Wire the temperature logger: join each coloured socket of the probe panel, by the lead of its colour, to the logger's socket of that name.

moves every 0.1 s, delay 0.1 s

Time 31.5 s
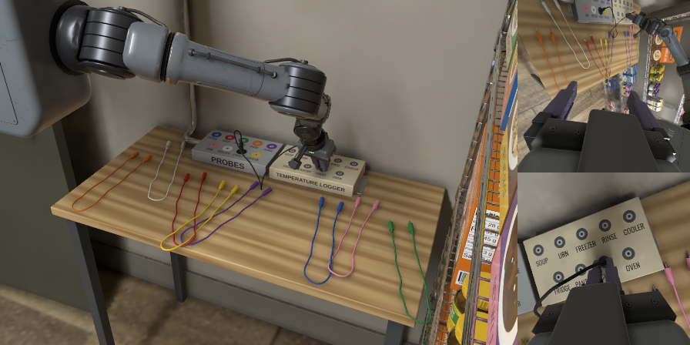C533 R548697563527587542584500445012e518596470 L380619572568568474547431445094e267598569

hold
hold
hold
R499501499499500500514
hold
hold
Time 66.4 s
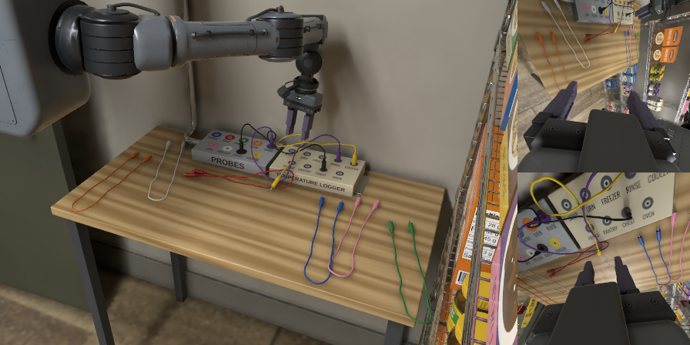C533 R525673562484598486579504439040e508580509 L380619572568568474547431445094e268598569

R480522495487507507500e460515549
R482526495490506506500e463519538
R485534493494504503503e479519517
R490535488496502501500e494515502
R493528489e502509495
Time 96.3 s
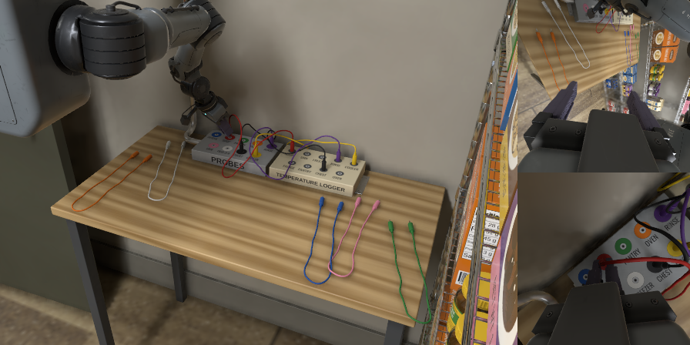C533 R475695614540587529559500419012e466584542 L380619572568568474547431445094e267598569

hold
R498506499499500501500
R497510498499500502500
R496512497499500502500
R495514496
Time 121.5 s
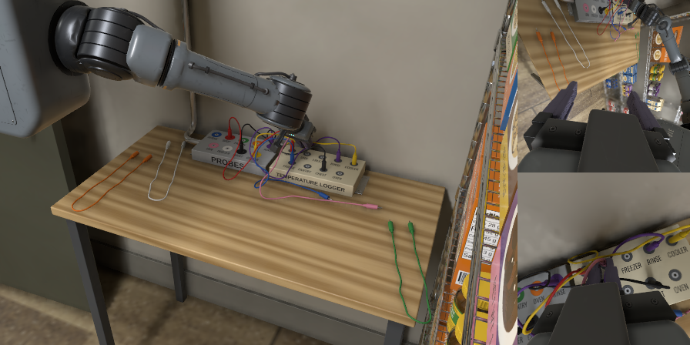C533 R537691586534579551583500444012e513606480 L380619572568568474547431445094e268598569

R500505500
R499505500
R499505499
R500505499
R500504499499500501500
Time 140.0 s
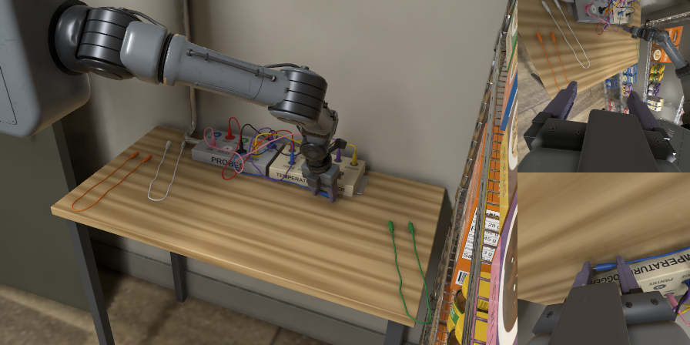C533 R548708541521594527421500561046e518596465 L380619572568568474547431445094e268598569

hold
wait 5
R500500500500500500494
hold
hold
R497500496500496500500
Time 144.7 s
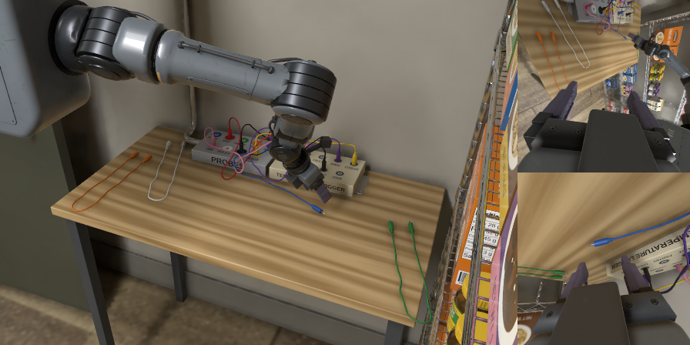C533 R541695527551583522460500592063e519589451 L380619572568568474548431445094e268598569

R503501501502539490500
R501501500500529492500
R500501500500516496500
R501501498499509498500
R501501498499507498500
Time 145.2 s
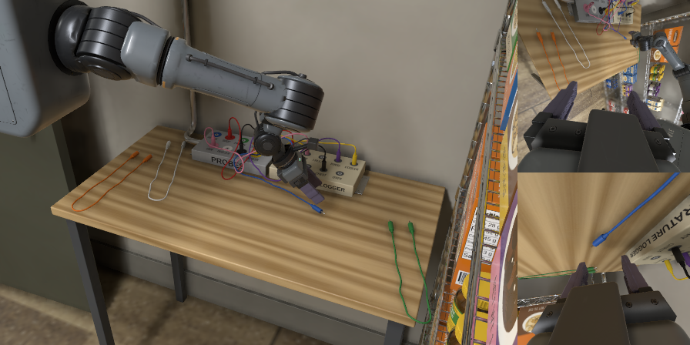C533 R541695527565576497505500600063e517601467 L380619572568568474547431445094e268598569

R500501501499506498500
R500501500499507499500
R500501500499507499500
R500501500500506498500e494511509
R500501500500506498500
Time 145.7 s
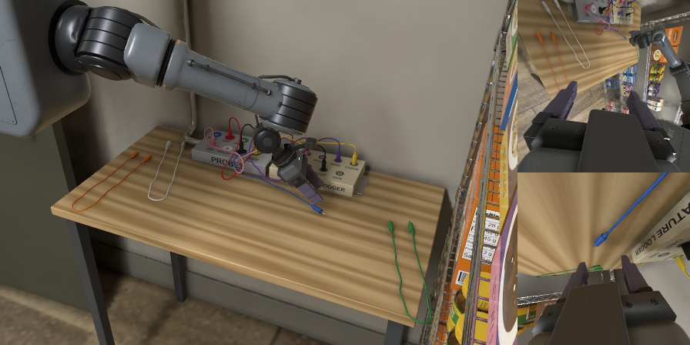C533 R541696527566574489517500599063e514606473 L380619572568568474548431445094e268598569

R500501499499506499500
R496502503500506499500e496502517
R493504504500506500500e500488529
R499501501500507499500e503474537
R505499497499512497500e497475545
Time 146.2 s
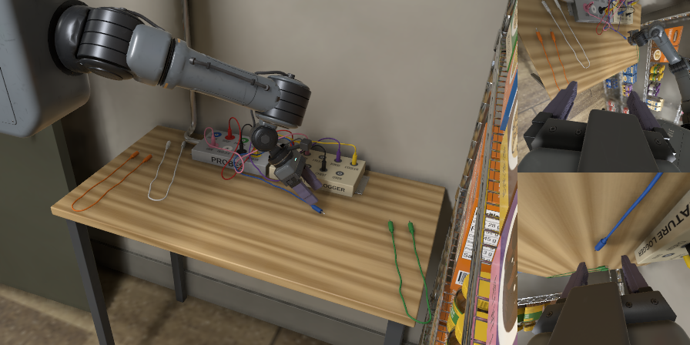C533 R540697528566573481528500596063e513603485 L380619572568568474548431445094e268598569

R504500496497517496500e487480555
R500502498497520495500e479486557
R499502500497521495500e474494550
R499503499496523496500e466503549
R498503499496524496500e460511544
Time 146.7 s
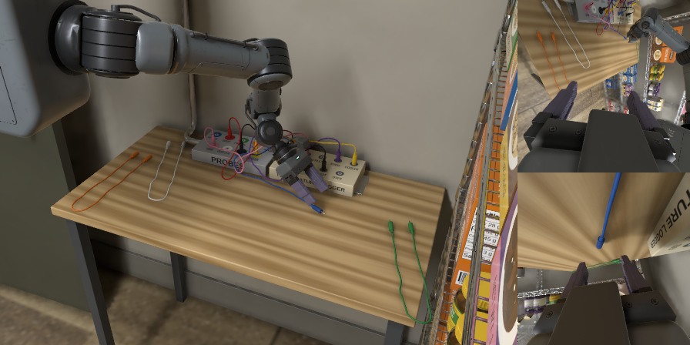C533 R541698526559565453562501579063e501597513 L380619572568568474548431445094e268598569

R498503501497519496500e462517532
R497505500498513498500
R498504499499507499500
R500501500
hold
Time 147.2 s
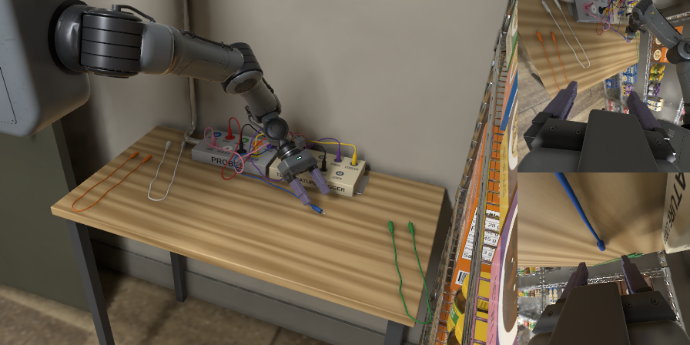C533 R540699527550562439577500563063e488604522 L380619572568568474548431445094e268598569

hold
R500508499500500500460
R500514499
R499517499
R500516500e474528502
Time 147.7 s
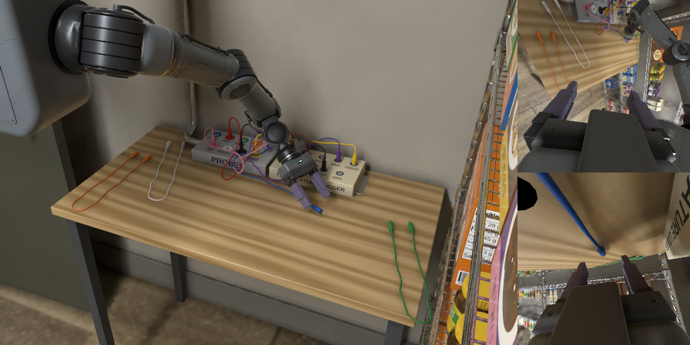C533 R540704526550562439577500563058e483611523 L380619572568568474548431445094e267598569

R501512500500500500500e474526501
R500507500e480518500
hold
R500501501
hold
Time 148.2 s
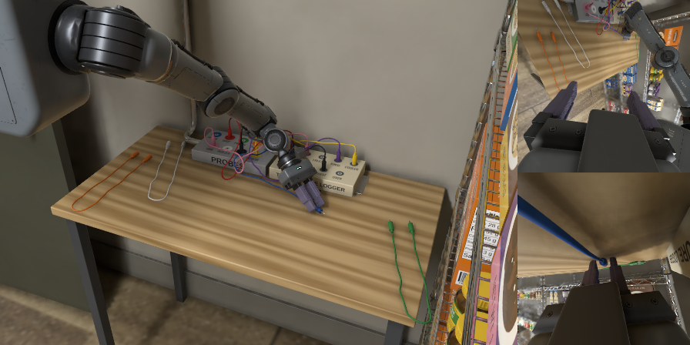C533 R541707526550561439577500563023e474619523 L380619572568568474547431445094e268598569

R500501501500500500477
hold
hold
hold
hold
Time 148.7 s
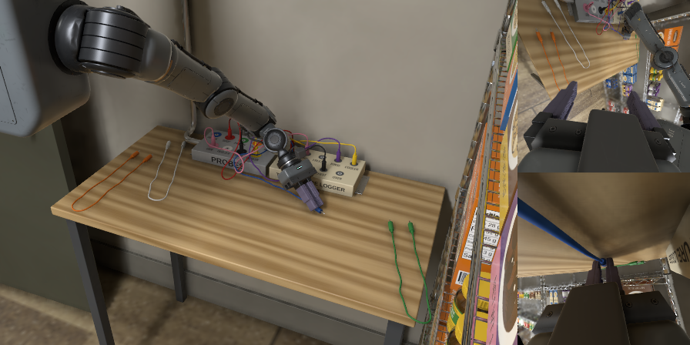C533 R541707527550561439577500563012e473619523 L380619572568568474547431445094e267598569

hold
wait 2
R494500494
R488497493
R485495495
R479492494501500500500e524473498
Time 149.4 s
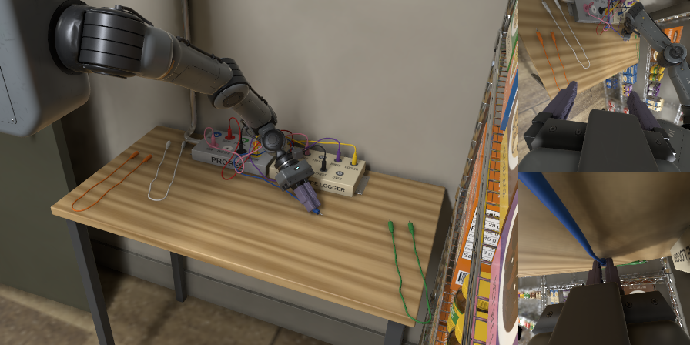C533 R538706525550561439577500563011e484610522 L380619572568568474547431445094e268598569

R473489493503499498500e523468501
R470487491504499497500e518469503
R465486492507499494500e512470504
R460483496511498491500e506470507
R456480500515497489500e497471513
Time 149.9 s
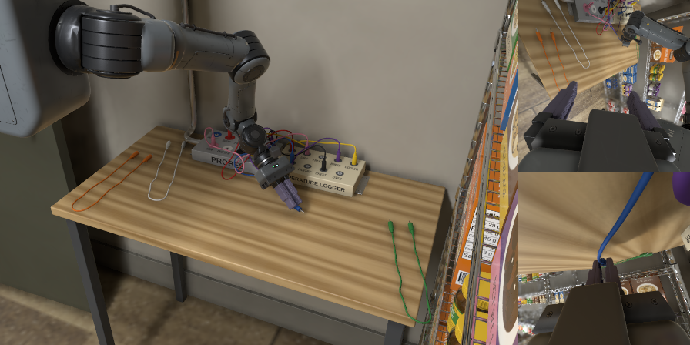C533 R521700521557563447575487565011e493593524 L380619572568568474547431445094e268598569

R451477506519496489500e485470522
R447474513522496490500e474469528
R447471520524496492500e467470529
R449470526525497494500e460469529
R454469531526497497500e456468526
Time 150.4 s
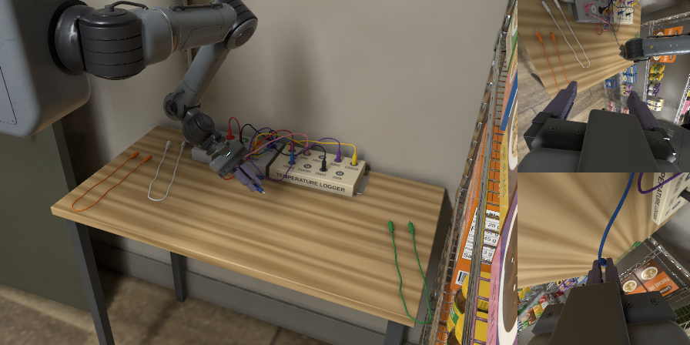C533 R494685528571567479565450557011e478576538 L380619572568568474547431445094e268598569

R457468537527497499500e456463521
R462469544527497502500e459458515
R467470549527497506500e463455508
R471469552526497509500e482458499
R474471555525497512500e503465492
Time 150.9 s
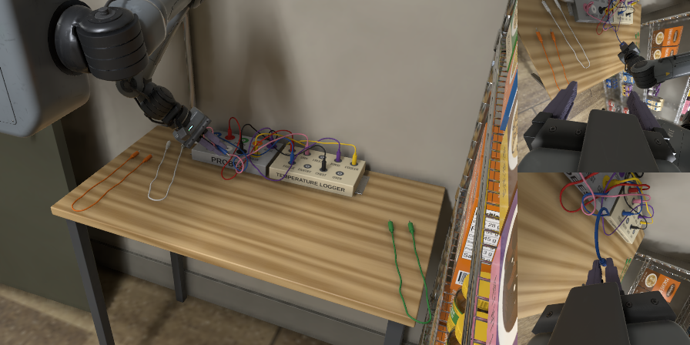C533 R472668551568571518565430529011e459554544 L380619572568568474547431445094e268598569

R479475559523497515500e522475487
R483479562521497517500e539484482
R489484565519498520500e559503475
R494490566516498522500e573524467
R500495566513498522500e570538463
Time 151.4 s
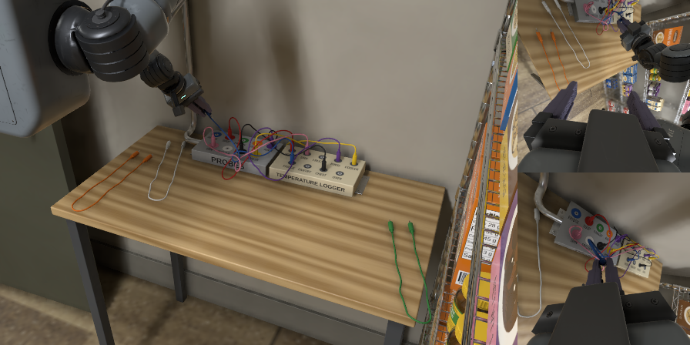C533 R462657584544575549585447506011e482551533 L380619572568568474548431445094e267598569

R505504564511499522500e552540467
R507517559508499522500e530536480
R507532550506499523500e516535489
R507548533503499523500e509539492
R506557517501499519500e504542495
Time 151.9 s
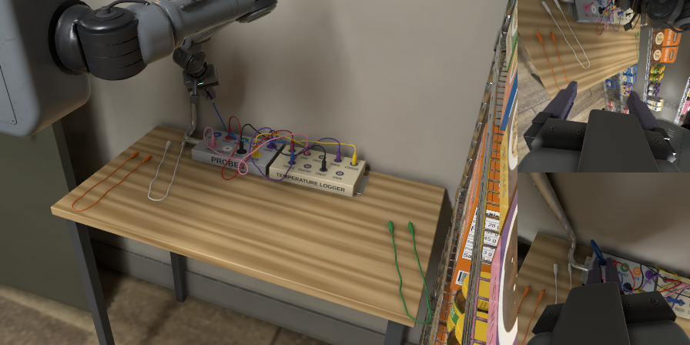C533 R463665616511578561599486501011e497571524 L380619572568568474548431445094e268598569

R504555505500499511500e498539498
R502548499e493532502
R501536499500500501500e491523504
R501525499
R502512499
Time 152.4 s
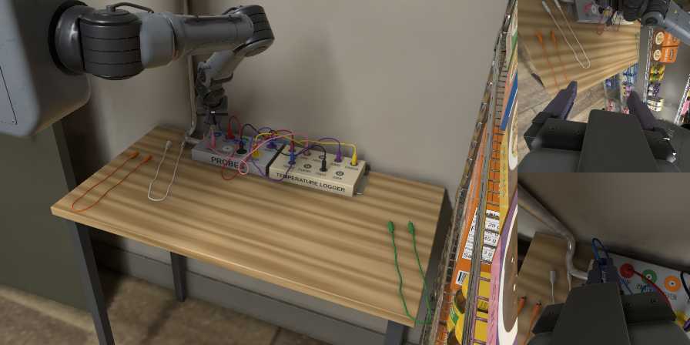C533 R464689619499579561600500502011e494586525 L380619572568568474548431445094e268598569

R501504499
hold
hold
hold
hold
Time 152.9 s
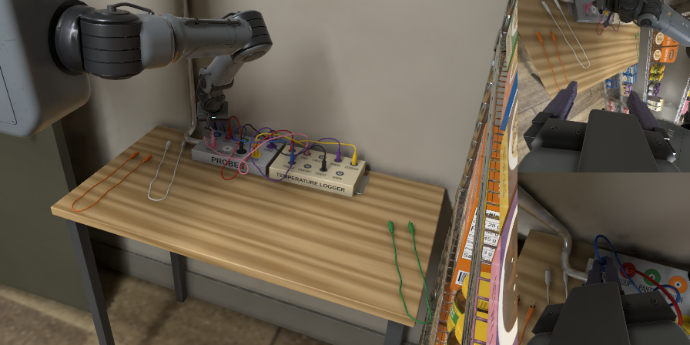C533 R465691618499579561600500502011e494587525 L380619572568568474547431445094e268598569

hold
hold
R500502500
R500503500e501507497
R500504500e502509495
R501505500e500508498
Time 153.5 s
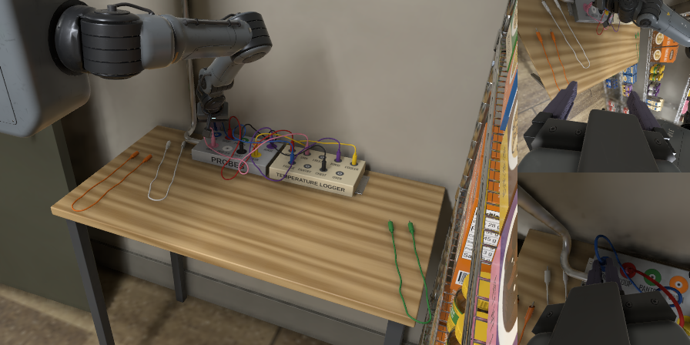C533 R465692618499579561600500502011e494589524 L380619572568568474547431445094e268598569

R500506500e499506499
R500505499499500500500
hold
R500503498
hold
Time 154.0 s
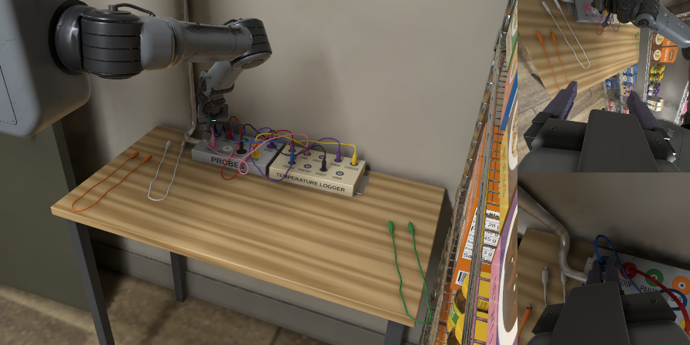C533 R465694618499579561600500502011e494591524 L380619572568568474547431445094e268598569

hold
R500508497
R500512496498500500500
R500514494497500500500
R500515493
R500517492496500500500
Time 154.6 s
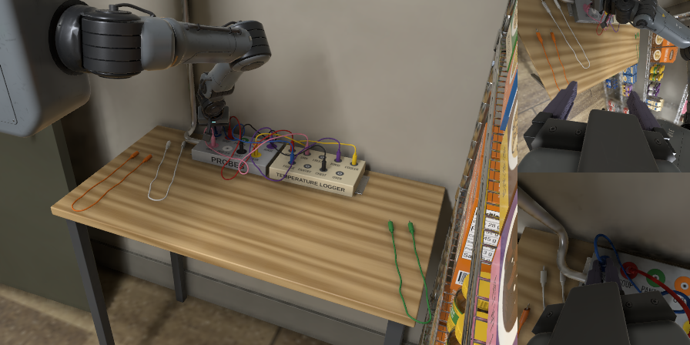C533 R465696618498579561600501502011e493592523 L380619573568568474547431445094e268598569

R500517491
hold
hold
R500511494497500499500
R500507496
R500504497498500500500
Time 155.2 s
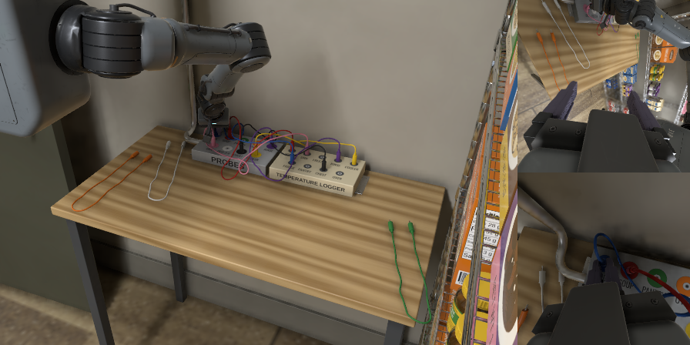C533 R465696618499579562600500502011e493593524 L380619573568568474547431445094e268598569

R500502499499499500500
R500501499
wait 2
R500501499500500500500
R500501499500500500515
hold
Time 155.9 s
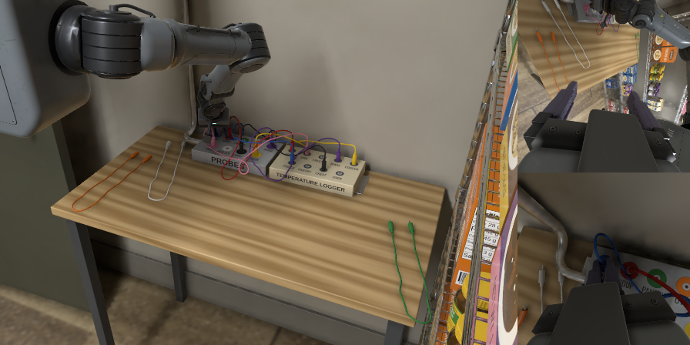C533 R465696618498579561600500502011e493593523 L380619572568568474547431445094e268598569

hold
hold
hold
hold
R500494497
R500485489e512486493
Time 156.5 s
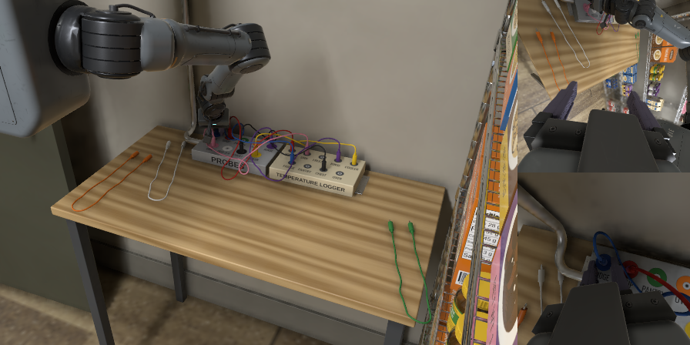C533 R465697618498579561600500502026e494592523 L380619572568568474547431445094e268598569

R501475481e519478488
R501466474e524474482
R501459469500499499500e527469476
R501455466500496496500
R501457468502487489500
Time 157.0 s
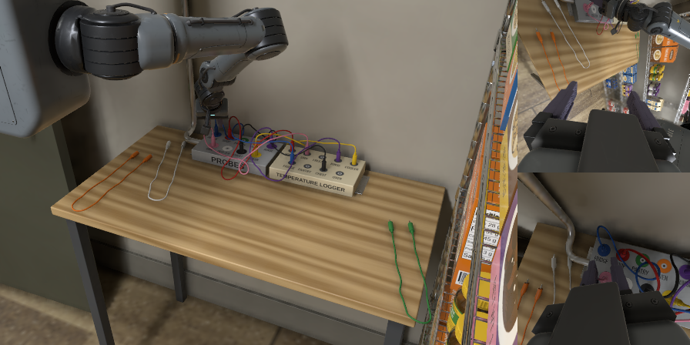C533 R465679605499579561600499504026e507577512 L380619572568568474547431445094e268598569

R500464474504475480500e519478473
R493472482505468473500e512485483
R482478492506466471500e503492494
R473487501506467470504e495496510
R469496510506468469500e488504520
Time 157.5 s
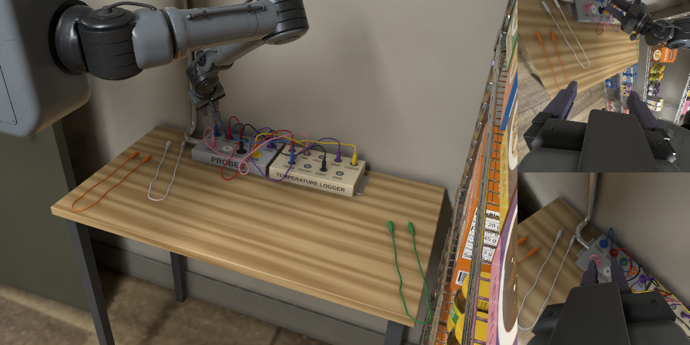C533 R460663594499574568576456548026e511570506 L380619572568568474547431445094e268598569

R468504515506468468511e483506527
R470512516506468467500e481511527
R473516517506469466512e481516525
R476521517505470466500e480524521
R478524517505471465507e480525519
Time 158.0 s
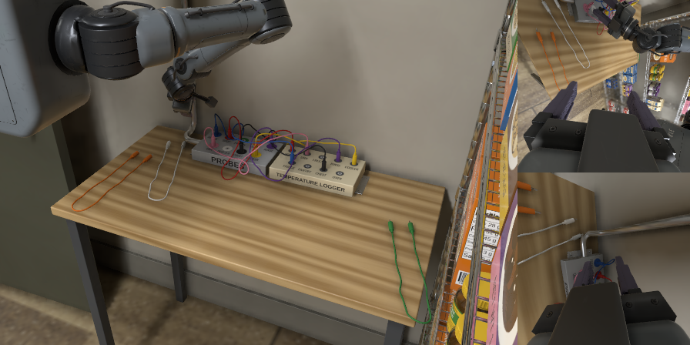C533 R444668603500566575499425566044e501577520 L380619572568568474548431445094e268598569

R481526516506472464500e479526517
R482528515506472464507e478527515
R482529514506473464500e476528514
R482529514506474463506e473527514
R481530514505475462500e470528513
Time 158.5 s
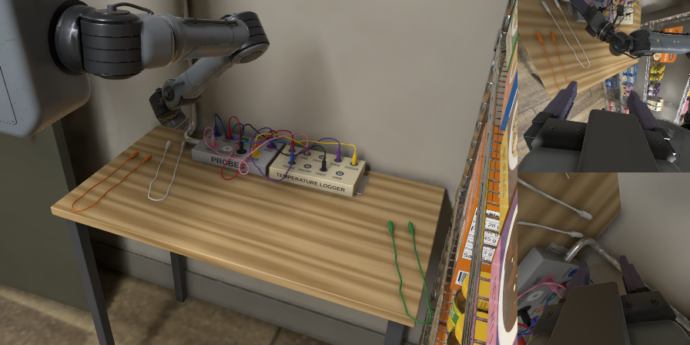C533 R434683611501557582424447537063e487592529 L380619572568568474548431445094e268598569

R482528513505477464500e471528509
R484525510504480469500e474526506
R487522508503486477500e479525501
R490519507502492486500e483523498
R493513504501497494500e489516498
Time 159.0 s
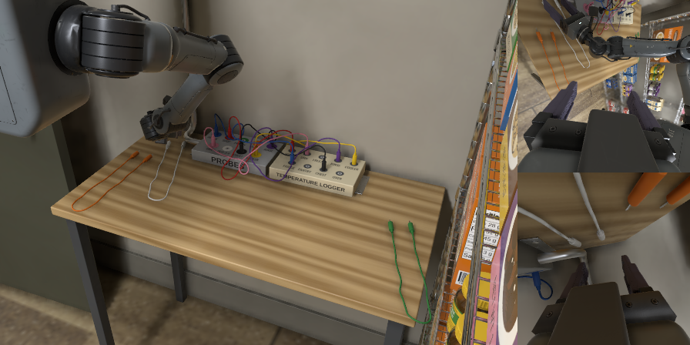C533 R425696618501550586400497503064e474606531 L380619572568568474548431445094e268598569

Re496507499
hold
R501500500
hold
R500504500500501500460
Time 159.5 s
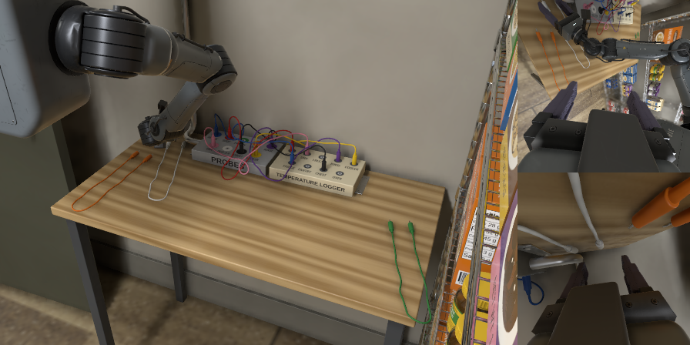C533 R424699618501550587400500502064e473608531 L380619572568568474547431445094e268598569

R501510501500503500500e495515493
R501515501500503500500e493520491
R501517499500502500500
R501513500
R500509500
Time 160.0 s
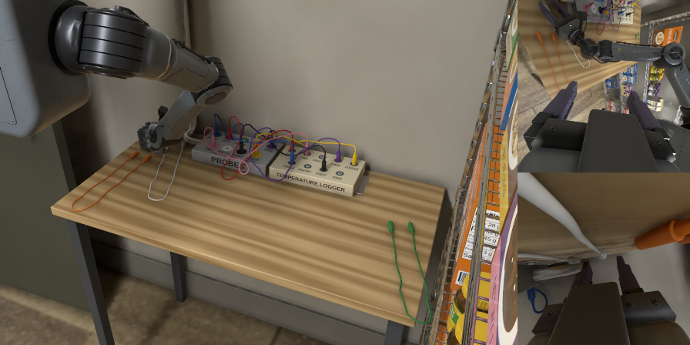C533 R424705618505550587400500506032e469616528 L380619572568568474548431445094e268598569

R500505500
hold
R500501500500500500476
hold
hold
hold
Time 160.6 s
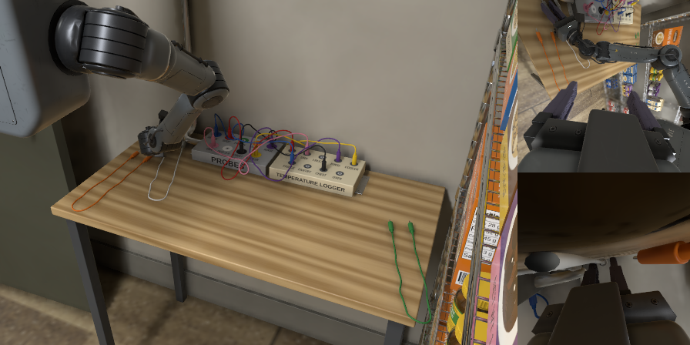C533 R424707618505549587400500506018e468616528 L380619572568568474547431445094e268598569

hold
hold
hold
hold
R501490499499502504500
R503478497498505509500
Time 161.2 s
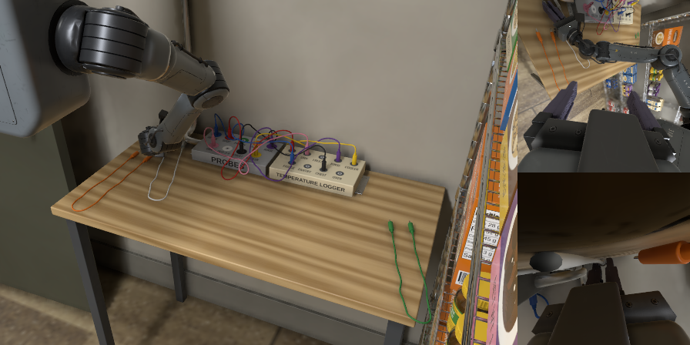C533 R424707618505550587400499506012e470616527 L380619572568568474547431445094e268598569

R507468497497512518500
R508463496496518527500
R509457495496523533500
R511453494496527536500
R514452494496529537500
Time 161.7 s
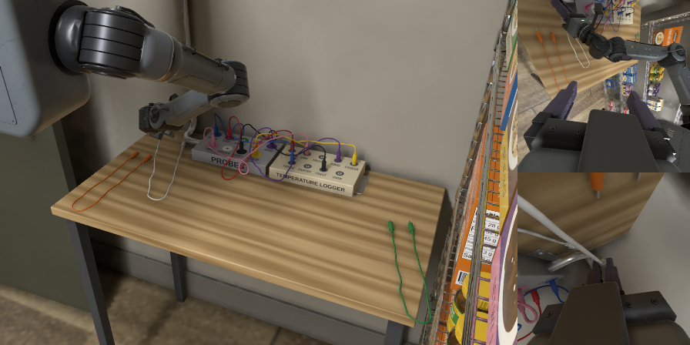C533 R428687616506558581418457537012e487615516 L380619572568568474547431445094e268598569

R516453493496529536500
R520456492496529534500
R524462491496529532500e495525474
R529469489497530531500e488525477
R533475487497531530500
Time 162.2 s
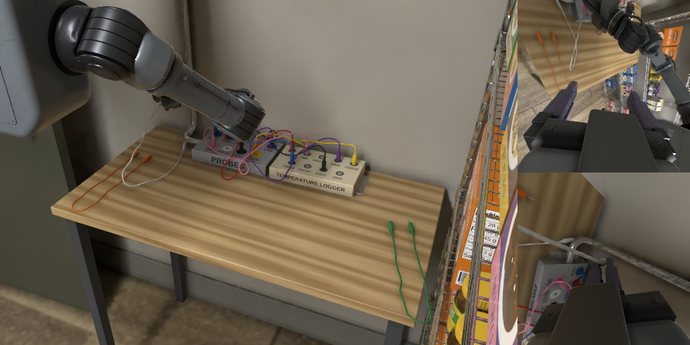C533 R439663611507569572489429569012e488629499 L380619572568568474547431445094e268598569

R537483484496532529500
R540489482496534530500
R542497481496536530500
R543506481496537530500
R538518483496538529500
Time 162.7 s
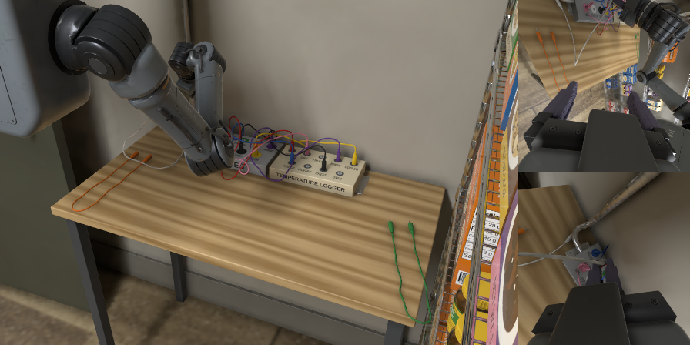C533 R461657601508578562568450554012e464645492 L380619572568568474548431445094e268598569

R531529486496539527500
R522538491496539526500
R514543496496539525500
R507545500497530519500
R501546502499515509500
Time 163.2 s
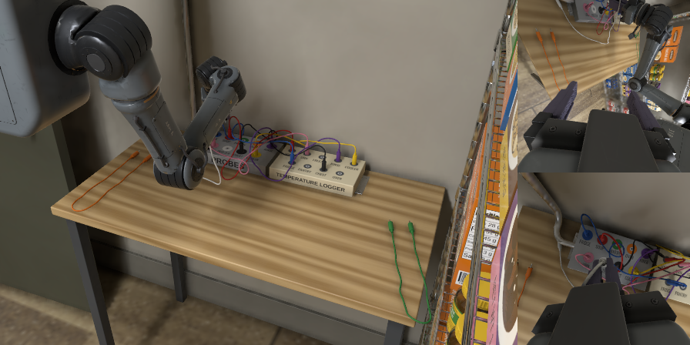C533 R475675595508586550600496491012e456649487 L380619572568568474548431445094e268598569

R499541501500505502500
R499531501
R498518502
R498507501
hold
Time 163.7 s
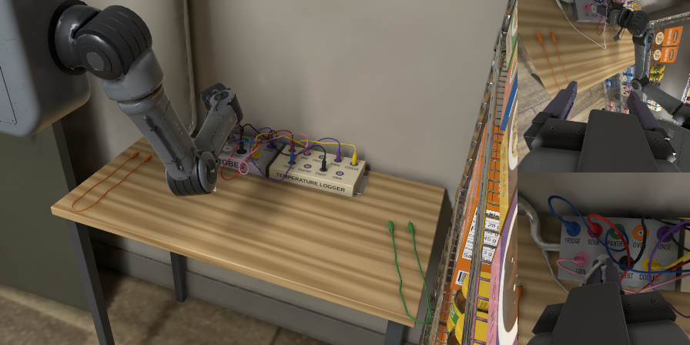C533 R475692595509587549599500483012e464649481 L380619572568568474547431445094e268598569

hold
R500500501
hold
hold
R499501501
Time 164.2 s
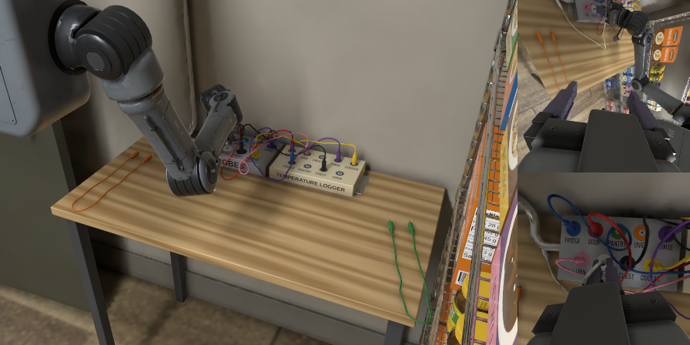C533 R475692595509587549599500483012e464649481 L380619572568568474547431445094e268598569

R499503501
R500504500
R500505499
R500506499
R500505499
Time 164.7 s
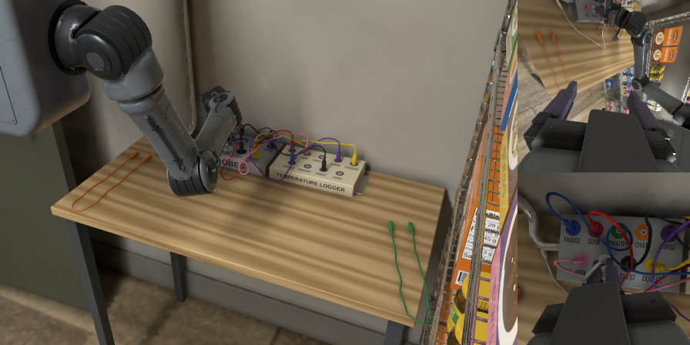C533 R475694595509587549599500483012e464649481 L380619572568568474547431445094e268598569

R500504499499500501500
hold
hold
R499504499
R499508498
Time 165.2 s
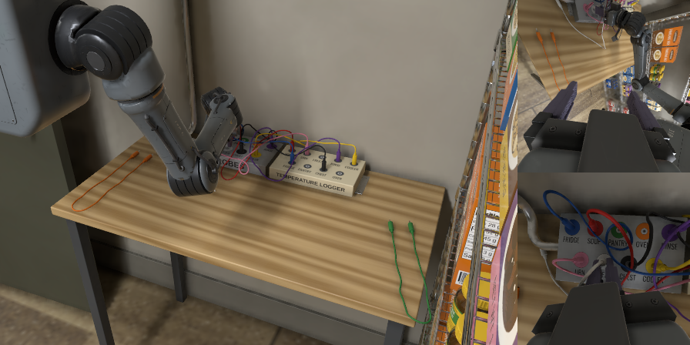C533 R475694595508587549599500483012e464649481 L380619572568568474547431445094e268598569

R499512496498500500500
R499514495
R498516494497500501500
R498517493496500501500
R498518493
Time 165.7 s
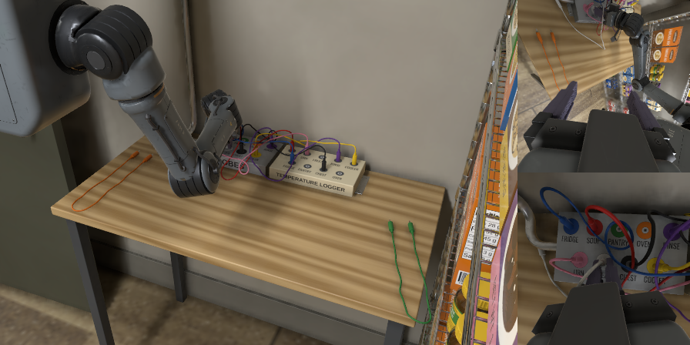C533 R475696595508587549599501483012e464649480 L380619573568568474547431445094e268598569

R498516492
R498515493
R498511495496500500500
R499508497497500500500
R499505498499500500500
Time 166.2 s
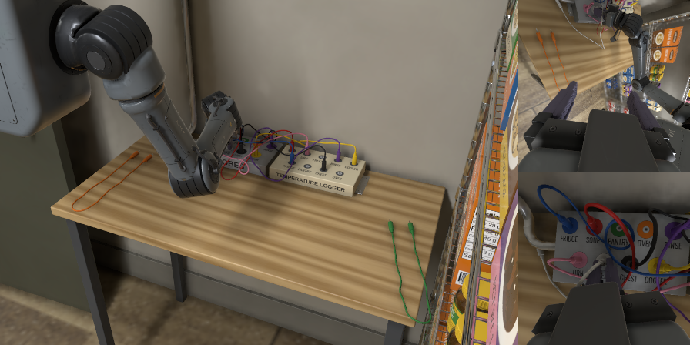C533 R475697595508587549599500483012e465649480 L380619573568568474547431445094e268598569

R499502499
R499502500
hold
hold
R500502500500500500514
hold
